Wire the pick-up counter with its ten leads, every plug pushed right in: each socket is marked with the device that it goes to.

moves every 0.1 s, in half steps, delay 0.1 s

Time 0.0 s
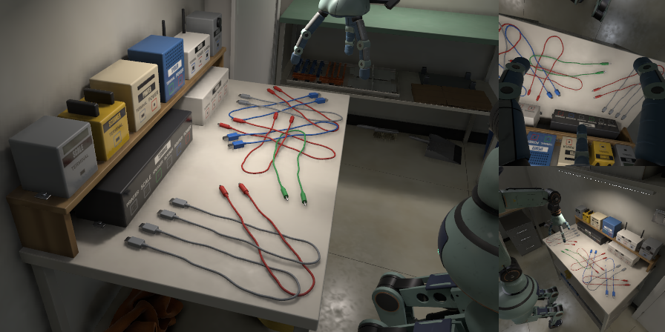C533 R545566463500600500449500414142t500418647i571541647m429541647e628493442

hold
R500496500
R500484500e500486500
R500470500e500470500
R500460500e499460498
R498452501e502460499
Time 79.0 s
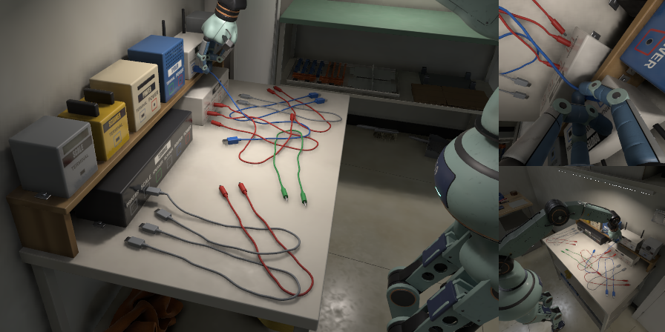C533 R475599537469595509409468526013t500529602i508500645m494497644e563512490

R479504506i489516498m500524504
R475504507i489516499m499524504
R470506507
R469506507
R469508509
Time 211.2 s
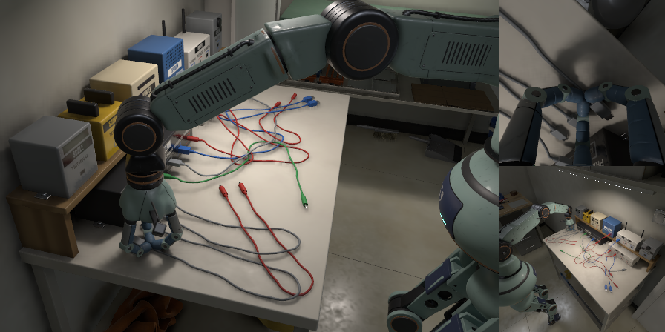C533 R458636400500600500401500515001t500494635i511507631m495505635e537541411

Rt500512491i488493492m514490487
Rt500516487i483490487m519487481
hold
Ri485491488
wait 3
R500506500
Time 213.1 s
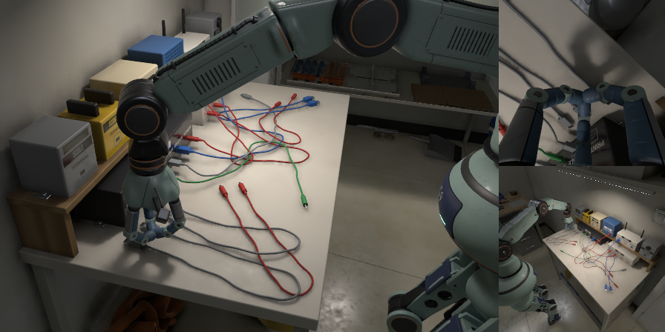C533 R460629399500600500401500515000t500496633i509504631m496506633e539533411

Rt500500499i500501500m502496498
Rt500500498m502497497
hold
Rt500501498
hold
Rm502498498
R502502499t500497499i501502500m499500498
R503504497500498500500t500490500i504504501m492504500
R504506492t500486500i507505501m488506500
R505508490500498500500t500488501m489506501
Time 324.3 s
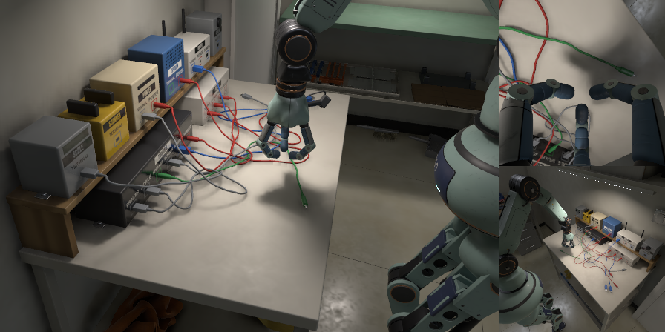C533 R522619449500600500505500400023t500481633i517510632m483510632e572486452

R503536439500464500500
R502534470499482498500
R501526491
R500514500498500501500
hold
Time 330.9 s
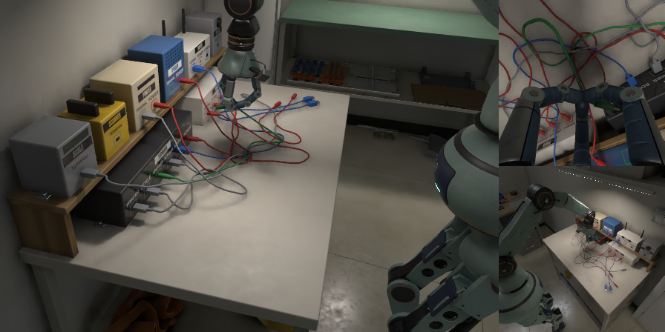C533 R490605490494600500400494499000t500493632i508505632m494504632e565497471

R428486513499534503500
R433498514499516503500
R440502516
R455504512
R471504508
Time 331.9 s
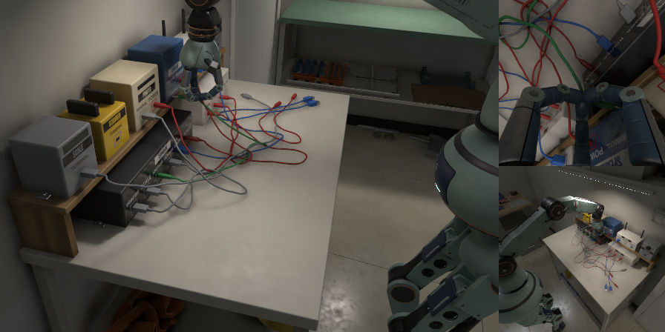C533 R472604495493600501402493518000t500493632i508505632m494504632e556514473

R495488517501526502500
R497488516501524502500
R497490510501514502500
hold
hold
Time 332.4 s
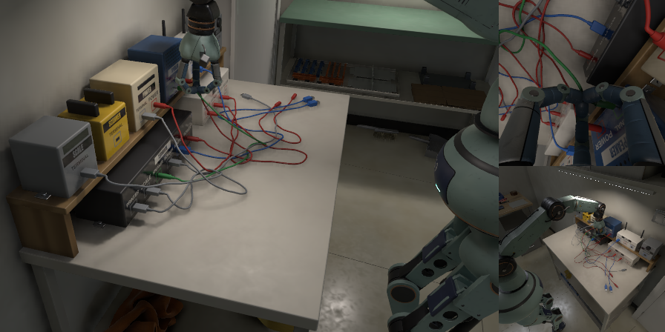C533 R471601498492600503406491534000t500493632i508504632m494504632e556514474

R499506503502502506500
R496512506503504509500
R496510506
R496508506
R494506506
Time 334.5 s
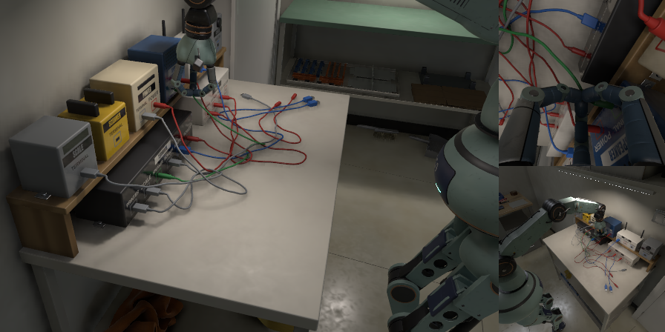C533 R468603499489599504409488539000t500493633i508504633m494503633e555517474

R486500503t500524477i471484465m528484464
R487500505
R485500505
R482500504
R481500505m529485465
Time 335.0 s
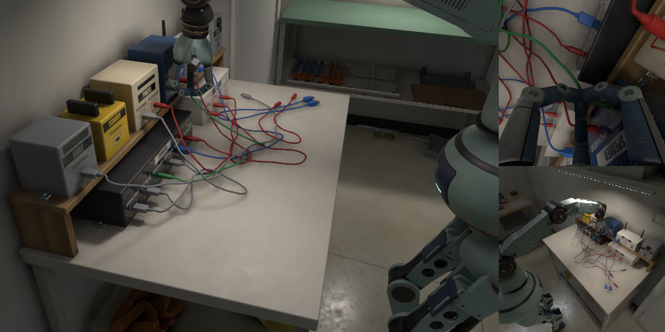C533 R466603500489599504409488539000t500492633i507503633m494502633e553520475

R483502506
R483504506
R485506505
R484508504
R484502504
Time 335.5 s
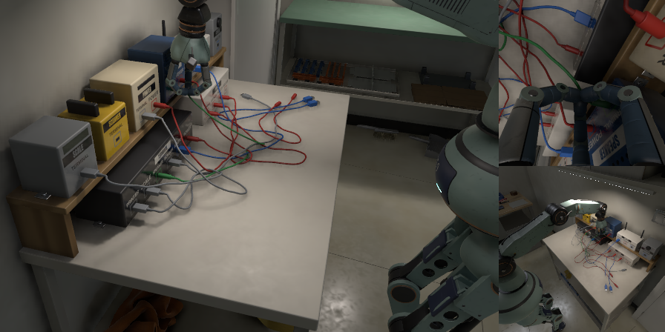C533 R465603500489599504409488539000t500492633i507502633m494501633e552523475

R486496503
R492498503
R498502501
R503502501
R503502501
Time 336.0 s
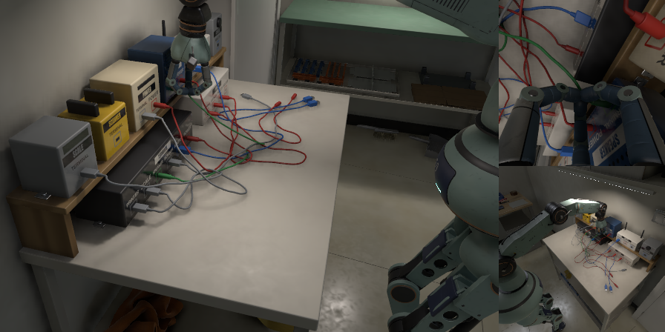C533 R465603500489599505409488539000t500492633i507502633m494501633e553520474

R503502501
Rm529485464
R498502501
hold
Rt500524477m528485465
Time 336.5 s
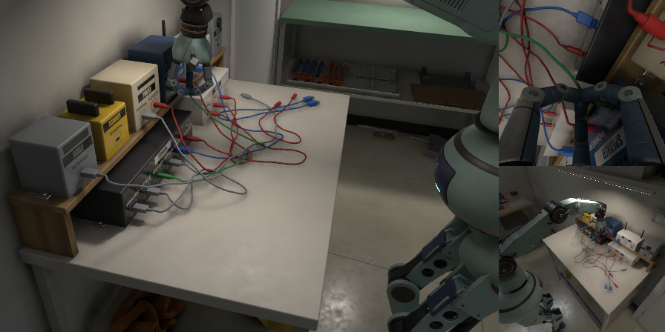C533 R466603500489599504409488539000t500492633i507503633m494502633e554519474

Rt500516485i479489478m520490478
Rt500500495i496499493m503500493
Rt500490499i508506499m491507499
Rt500488500i510507500m489508500
Rt500488501i510508502m488509502
Rt500496501i505504502m494504502
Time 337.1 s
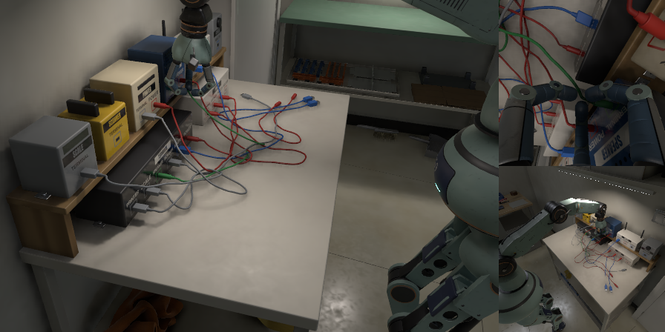C533 R465603500489599504409488539021t500481632i516509632m484509632e554519474

Ri501501501m499501501
hold
hold
R506492498
R514484497
R535478491
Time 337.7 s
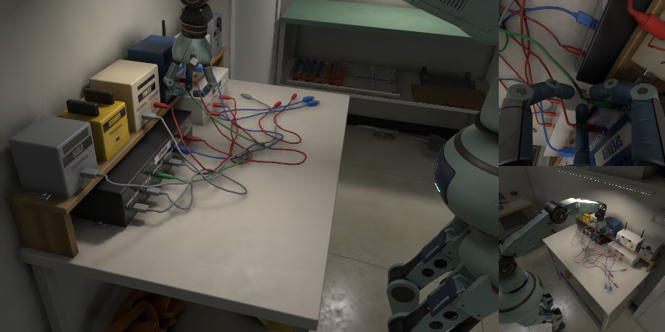C533 R466602499489599504409488539023t500481633i517510633m483510633e555516474

R558476485
R580478479
R587486477
R570492481
R541496489
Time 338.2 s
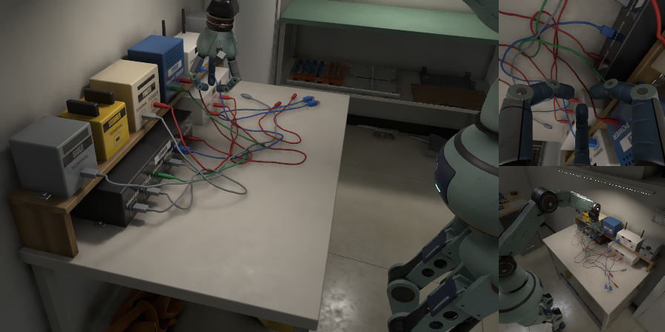C533 R484597494488599505409487539023t500481633i517510633m483510633e567495471

R518500496
hold
hold
hold
B500499500
B500495500
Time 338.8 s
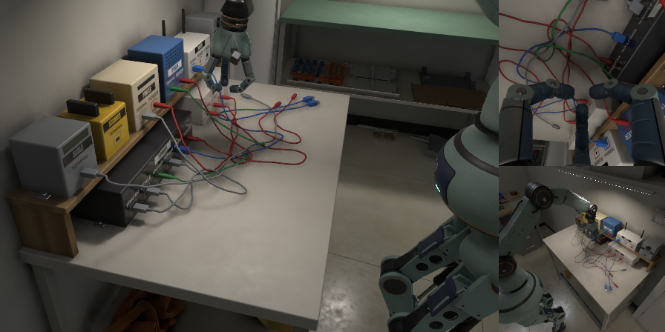C533 R488597494489599505409488539023t500481633i517510633m483510633e568493471

B500490500
B500484500
B500479500
B500475501
R501500502 B500472501
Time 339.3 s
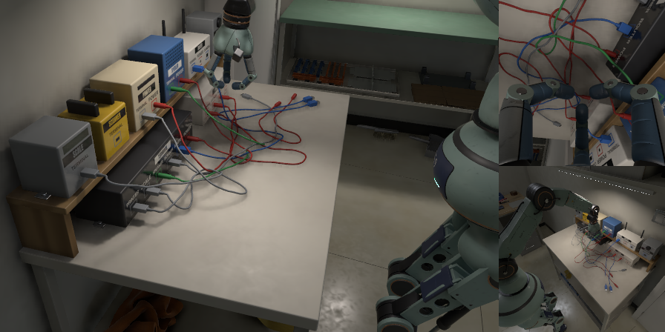C533 R490597501489599505409488539023t500481633i517510633m483510633e571493479

B500468501
B500466500
B501464500
B501465501
B500465501
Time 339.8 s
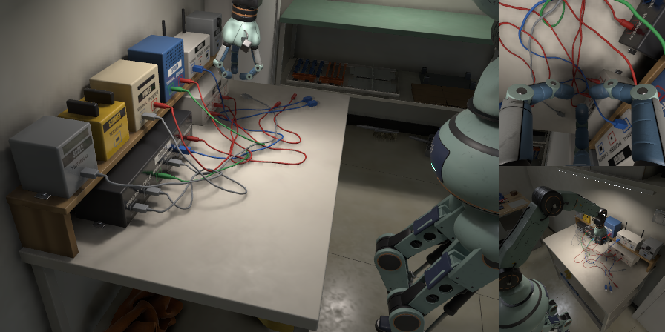C533 R495597519489599504409488539023t500481633i517510633m483510633e575493497

B500465500
B500466500
B500470501
B500474501
B500477500
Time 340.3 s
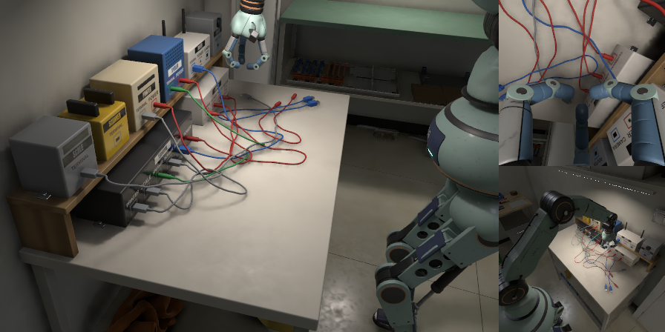C533 R499597536489599504409488539023t500481633i517510633m483510633e580493514

B500481500
B500486500
B500492500
hold
hold
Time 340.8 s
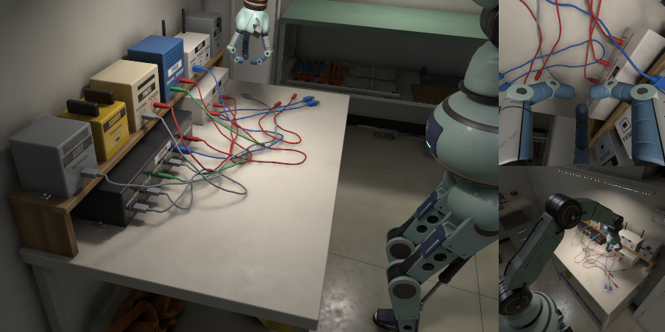C533 R501597544489599504409488539023t500481633i517510633m483510633e582493521

hold
hold
hold
Rt500514505i503501506m498501506
Rt500519501i513507508m487507508
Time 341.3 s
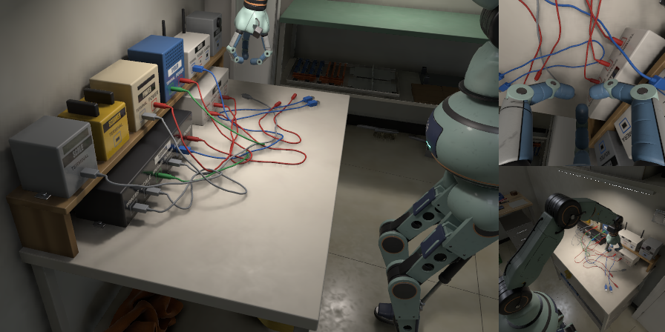C533 R501597543489599504409488539023t500481633i517510633m483510633e581493520

Rt500525490i513508507m487508507
Rt500528478i514508506m486508506
Rt500525476i510506505m490506505
Rt500521477i508505505m492505505
Ri506504503m494503503
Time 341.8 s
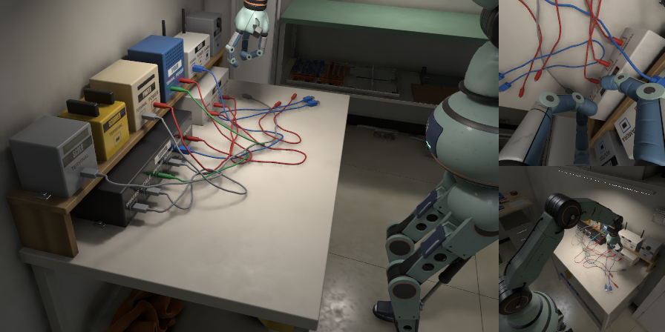C533 R501597543489599504409488539050t500520614i534520644m466520644e582493520

Rm496502502
hold
Rt500500499
hold
hold
Ri484491500m516491500
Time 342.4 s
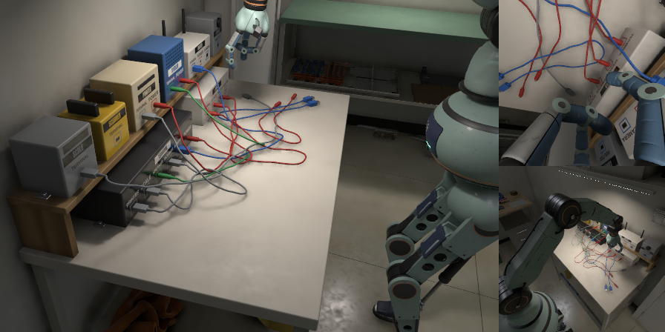C533 R501597543489599504409488539063t500528602i539523646m461522647e582493520

hold
Ri485491500m515491500
hold
hold
hold
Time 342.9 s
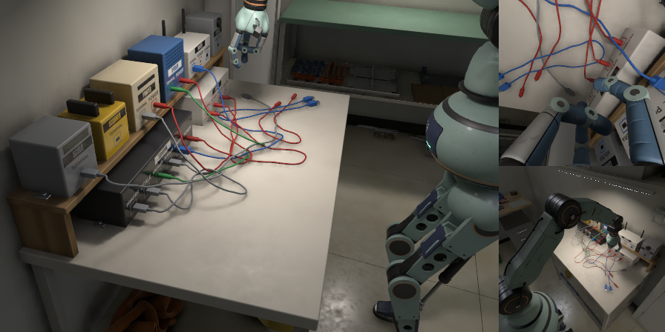C533 R501597543489599504409488539037t500528602i522513647m478513647e582493520

hold
hold
hold
R507504502499510498500
R519508506499524496500
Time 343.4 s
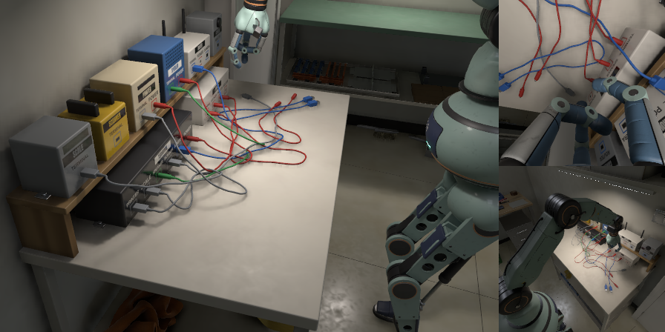C533 R502597543489599505410488542036t500528602i522512647m479512647e582493520

R536514510500544494500
R550518514502562493500
R555522516504568492500
R557522516505572492500
R557522516505574492500
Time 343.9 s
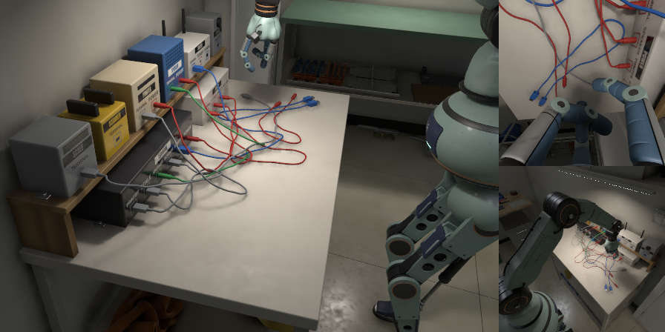C533 R515602547500600509445492583036t500528602i521512647m479512647e584491521

R557524517508576493500
R557524517511572494500
R559524517512572493500
R559524517515574495500
R559524517516572496500
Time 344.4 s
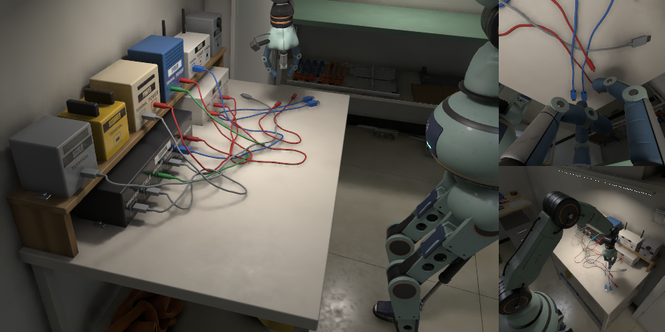C533 R531609552514598515511484598036t500528602i522512647m479512647e585490522

R557522517516570498500
R559524517521572499500
R557524517521570499500
R555528516521566499500
R545536513519554499500
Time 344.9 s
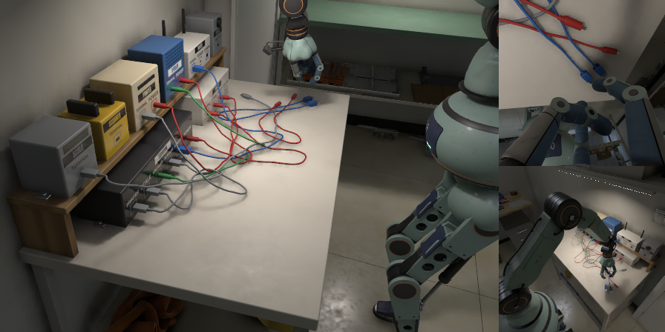C533 R548616556526595519567468567036t500528602i522512647m479512647e585491525

R531542508515536501500
R517540505508520499500
R505530502502508499500
R500516500
hold
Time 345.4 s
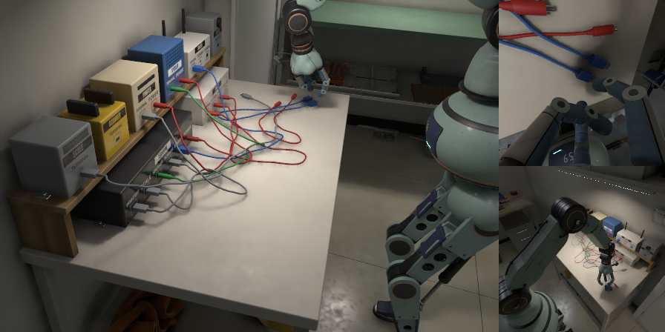C533 R552624557530593520578464552036t500528602i522512647m479512647e581496527

hold
hold
R485516499
R472532499500502500500
R478536499
R492530501
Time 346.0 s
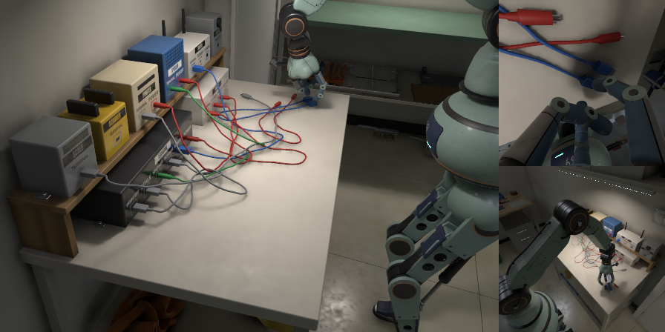C533 R548629557530593519578464551036t500528602i522512647m479512647e577501527

R503522503
R510516505
R511510507
R509508507
R506510504
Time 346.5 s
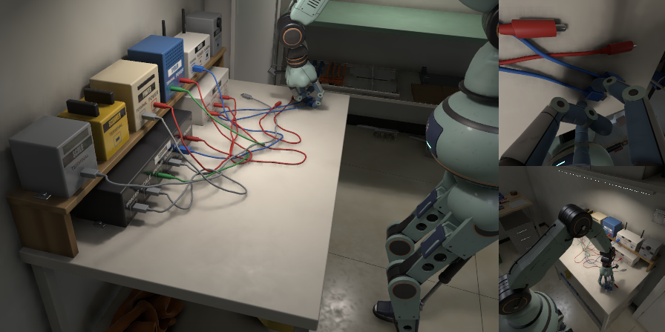C533 R550634558530593519578464551036t500528602i521512647m479512647e576504529

R503510501
R503510501i500501501
hold
Ri500501502m500500501
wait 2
R501502502500502500500
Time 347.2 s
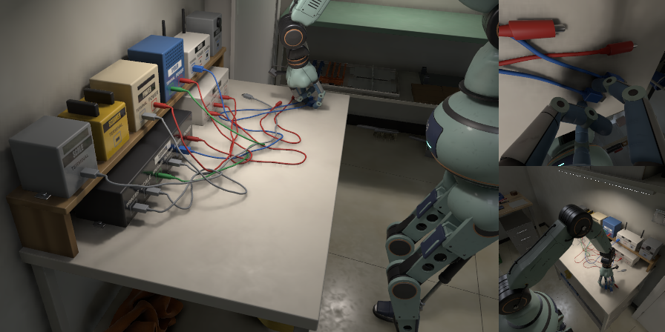C533 R550634559530593520578464551036t500528602i521512647m478512647e576504529

R499494503
R499494503498502501500
hold
R500498500
hold
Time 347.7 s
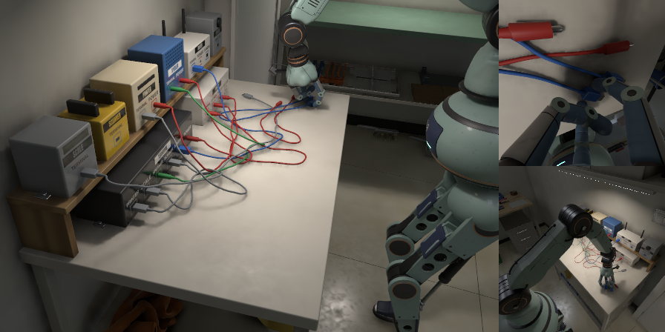C533 R550633559530593519579464550036t500528602i521513648m479512647e577503529

hold
hold
Ri496497501m504498501
hold
Rm504498501
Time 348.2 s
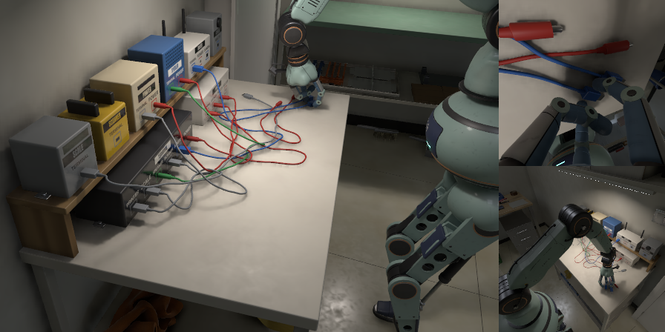C533 R550633559530593519579464550034t500528602i520512649m480512648e577503529

Ri495497500m504498500
Ri495497499m504497500
Ri494497499m504497500
Ri494496499m505497500
Ri494497499
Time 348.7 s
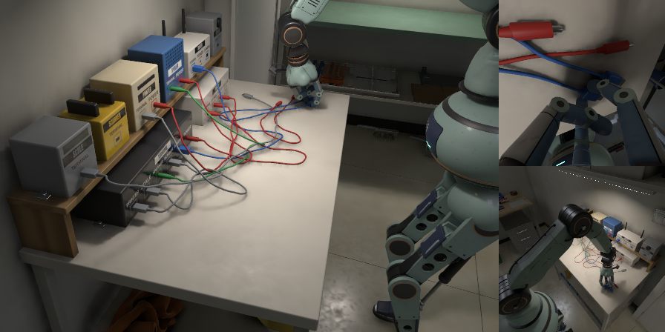C533 R550633559530593519579464550026t500528602i515508649m484509649e577503529

Ri493497498m505498500
Ri492497497m507498499
hold
hold
R497496499
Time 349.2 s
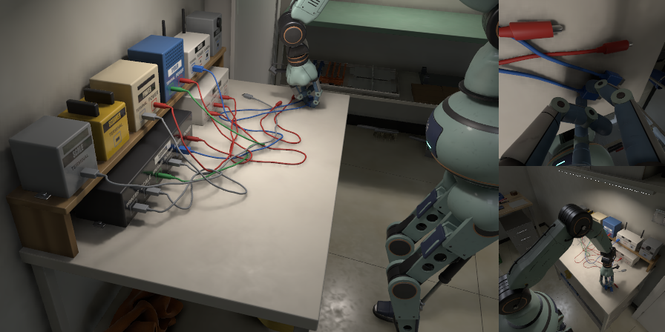C533 R550633559530593519579464550025t500528602i514507649m485508650e577503529

R495488498
R490474495i493499498
R489464493
R492464495i494500498
R494472496
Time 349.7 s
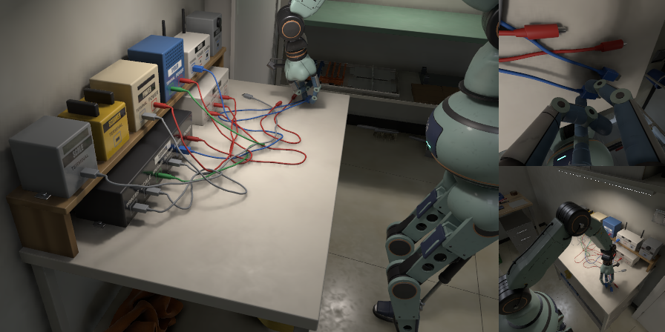C533 R548626558530594519579465550024t500528602i514506649m485507651e579499527

R497486499
hold
hold
hold
R500500500i485494491m515493492
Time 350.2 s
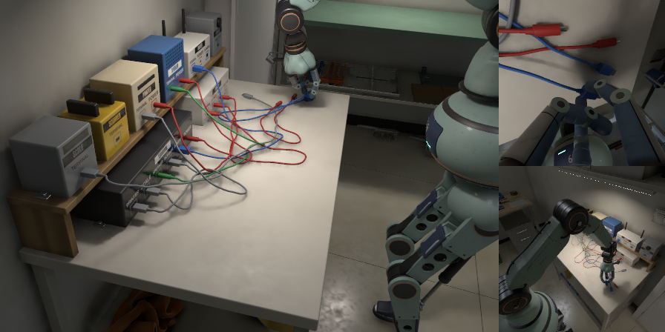C533 R547624558530593519579464550024t500528602i514506649m485507651e580498527

Rm515493491
hold
Ri486499493m515498493
Ri487501494m515500494
Ri487501495
